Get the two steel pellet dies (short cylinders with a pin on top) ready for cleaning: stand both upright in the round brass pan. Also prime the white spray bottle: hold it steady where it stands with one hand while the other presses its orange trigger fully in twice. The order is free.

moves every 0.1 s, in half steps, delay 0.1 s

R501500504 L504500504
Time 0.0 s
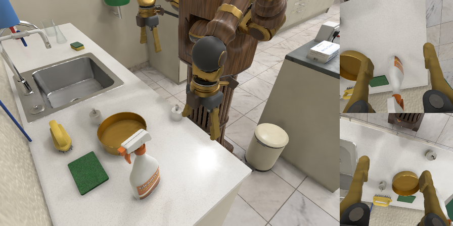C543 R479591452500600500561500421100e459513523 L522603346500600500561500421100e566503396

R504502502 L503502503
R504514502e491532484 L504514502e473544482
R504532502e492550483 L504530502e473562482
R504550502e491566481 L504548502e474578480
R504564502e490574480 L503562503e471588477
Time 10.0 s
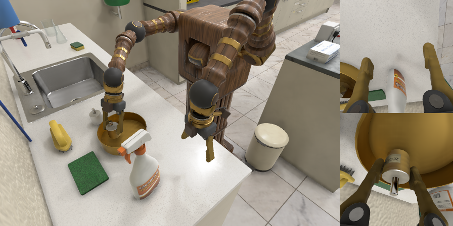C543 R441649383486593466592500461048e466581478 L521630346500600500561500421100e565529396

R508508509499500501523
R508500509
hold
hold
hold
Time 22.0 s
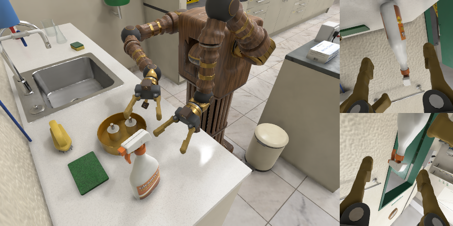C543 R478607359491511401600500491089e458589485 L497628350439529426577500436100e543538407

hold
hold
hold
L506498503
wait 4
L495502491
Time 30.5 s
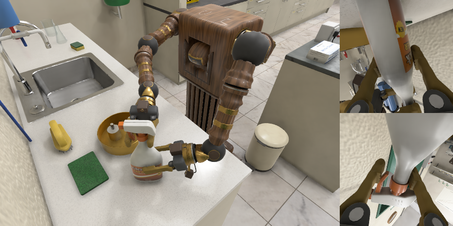C543 R478609334494510401600499494046e480593467 L479637339404529503497500400055e559557376

hold
hold
R501494510500500503510
R497494511500500503522
R492494512
R497498511500498500512
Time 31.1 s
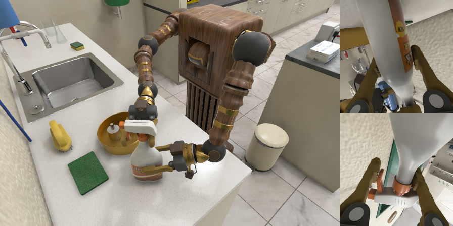C543 R477609335494510401600500494067e480593467 L480637339404529503497500400055e559557376

hold
R501498510500500500500
hold
R504496510500500500480
R508496509
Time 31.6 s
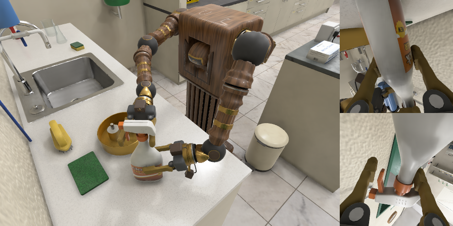C543 R476609335494510401600500494073e479593467 L480637339404529503497500400055e559557376

R511496509500500500467
R514496509
R511496509
L506498503
hold
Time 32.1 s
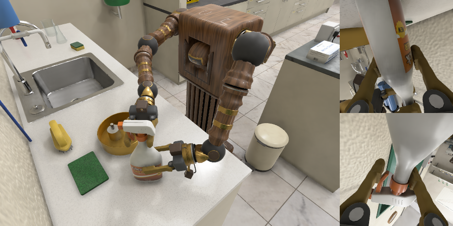C543 R477609335495510401600499494046e480593467 L479637339404529503497500400055e559558376

hold
R507496510500500503490
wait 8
R504494510
hold
hold
R501494510500500503510
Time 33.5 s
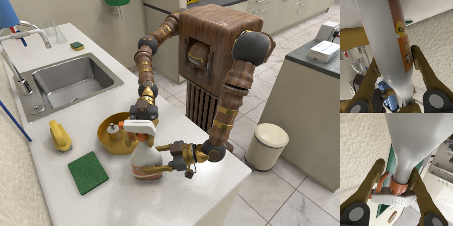C543 R478609335495510401600499495046e479593467 L479637339404529503497500400055e559558376

R497494511500500503524
R497494511501500501500
R498498510501500501522
R497498508
hold
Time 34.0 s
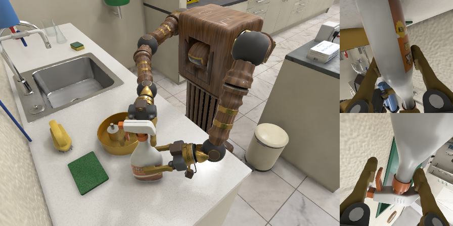C543 R476609335495510401600500495080e479593467 L480637339404529503497500400055e559557376

hold
R505496512
R506496524
R506492543500500500503
R508490571
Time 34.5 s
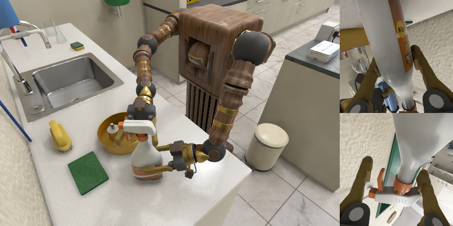C543 R476609335495511401600500495089e478593467 L480637339404529503497500400055e559557376

R511488595500500500505e422504560
R513486613 L503498500499494501500
R514486617 L503498497499486501500
R513486601 L502498493500480500500
R510490577 L500498492499478499500
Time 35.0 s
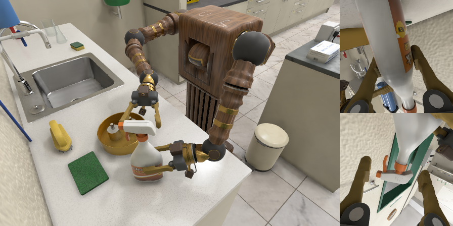C543 R477607353494511401600500494094e461590482 L480637339404529501499500400055e559557376

R507494547 L502498490499476499500
L502498490499476499500
L503498492500476500500
L503498492500476500500
L502498490500476500500
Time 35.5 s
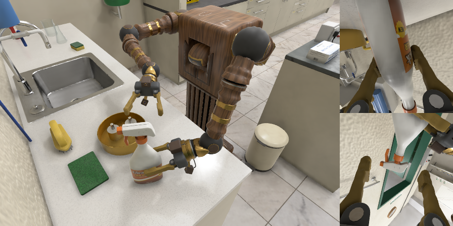C543 R478606363495511401600500495094e455589489 L479637336406529483518500402055e558554378

L502498490500476500500
L502498490500476500500
L502498493500476500500
L502498493500476500500
L502498493500474500500
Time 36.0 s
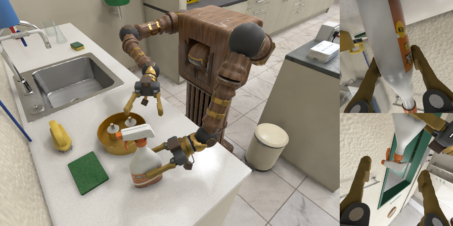C543 R478606363495511401600500495094e455589489 L479637334410529468533500406055e556553381

L502498493500474500500
L502498493500476500500
L503498492500476500500
L502498490500476500500
L503498492500476500500
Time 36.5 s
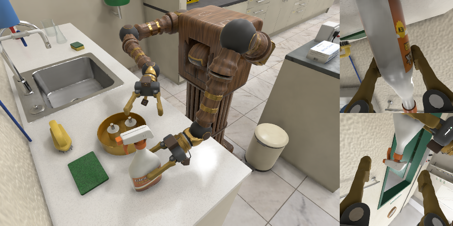C543 R478606363495511401600500495094e455589489 L479637332417529452550500413055e551552385

L503498492500476500500
L503498492500476500500
L503498492500476500500
L503498492500476500500
L503498492500476500500
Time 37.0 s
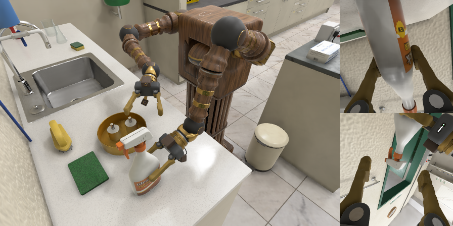C543 R478606363495511401600500495094e455589489 L479637329428529437565500424055e544552391

L503498492500476500500
L503498494500480500540
L504498496500486500540
L503498500500494500539
hold
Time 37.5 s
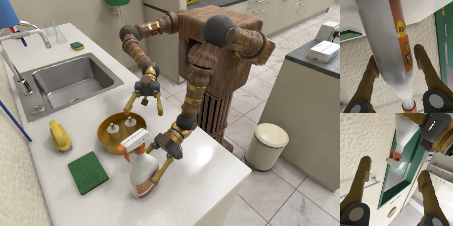C543 R478606363495511401600500495094e455589489 L479637328437529428575500434078e540552395

hold
hold
hold
L504498502
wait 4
R504498502
hold
hold
L511494512
L521490524
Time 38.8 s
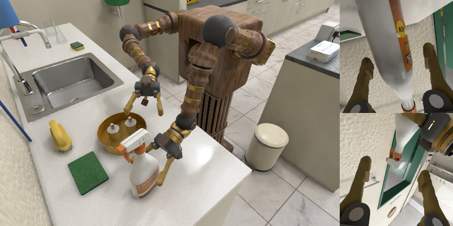C543 R478606363495511401600500495094e455589489 L479637328437529428575500434100e540552395

L537482544
L552474561
L564470574
L571466582
L572466580
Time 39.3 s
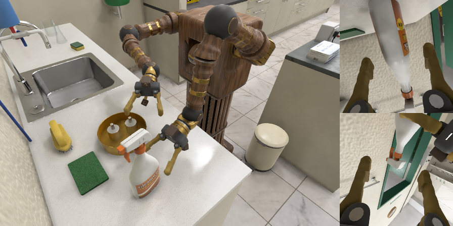C543 R478606363495511401600500495094e455589489 L486634336437529428575500434100e542546399

L568468576
L556474562
L541482549
L525488528
L513494515
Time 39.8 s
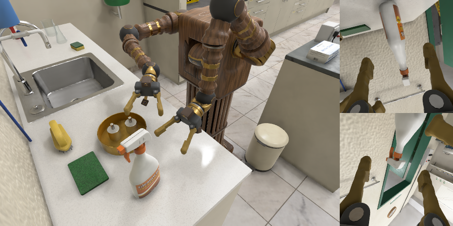C543 R479606363495511401600500495094e455589489 L499628351437529428575500434100e546536405

hold
hold
hold
hold
hold
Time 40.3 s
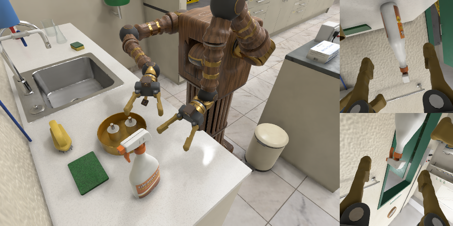C543 R478606363495511401600500495094e455589489 L500627352437529428576500434100e546536405

hold
hold
hold
hold
hold
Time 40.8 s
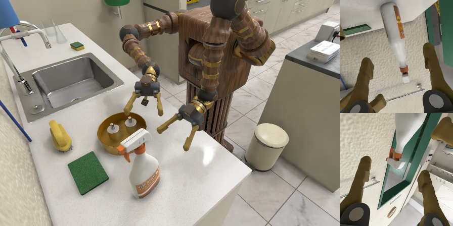C543 R478606363495511401600500495094e455589489 L500627352437529428576500434100e546536405

done
